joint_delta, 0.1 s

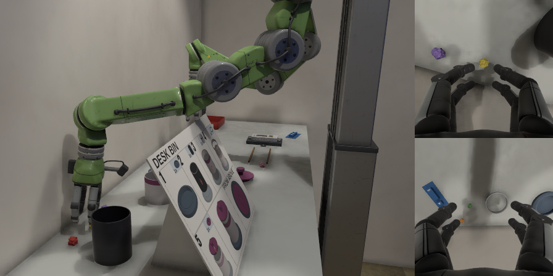R joints 8 -17 48 84 115 154 17, 438 -248 165, 0 0 -100, 0 100 0, 98, tips 18 -57 147, 18 57 147, -18 57 147, -18 -57 147. L joints 28 10 42 31 155 89 56, 540 434 42, 13 5 -99, -35 94 0, 33, tips 18 24 146, 18 -24 147, -18 -24 147, -18 24 147. Torso joints 840. Base. Camera 63 1200 465, 21 -94 -26, -97 -22 2

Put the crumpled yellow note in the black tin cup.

R500500500500500500500501t500500500i500501500m500501500r500500500 L499524456488517458517501t500500500i500500500m500500500r500500500
